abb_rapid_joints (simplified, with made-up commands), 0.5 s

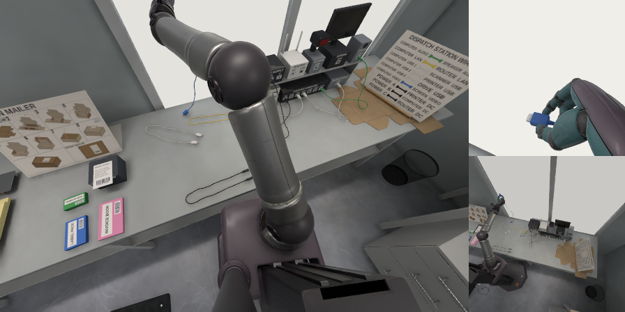R joints -31 38 -3 62 52 -25 45, 772 344 557, 68 72 13, 72 -69 0, 6, tips 15 32 124, 15 62 125, 7 45 63, -10 43 56, -22 42 51. Torso joints 684. Base. Head -6 61. Camera 8 148 752, 48 -6 -87, -11 -99 0
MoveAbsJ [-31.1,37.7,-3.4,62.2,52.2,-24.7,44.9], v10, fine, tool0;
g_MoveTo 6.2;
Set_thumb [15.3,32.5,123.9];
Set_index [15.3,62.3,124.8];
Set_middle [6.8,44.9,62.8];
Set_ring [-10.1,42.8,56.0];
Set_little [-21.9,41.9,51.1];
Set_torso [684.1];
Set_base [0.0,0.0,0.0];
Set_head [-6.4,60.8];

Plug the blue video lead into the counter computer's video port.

MoveAbsJ [-35.8,30.2,-4.8,59.1,76.6,-40.9,19.7], v300, fine, tool0;
g_MoveTo 0.0;
Set_thumb [16.5,42.2,121.3];
Set_index [17.3,52.1,121.9];
Set_middle [6.8,45.3,61.7];
Set_ring [-10.4,42.8,56.0];
Set_little [-21.5,41.9,51.0];
Set_base [-0.1,-0.2,0.0];
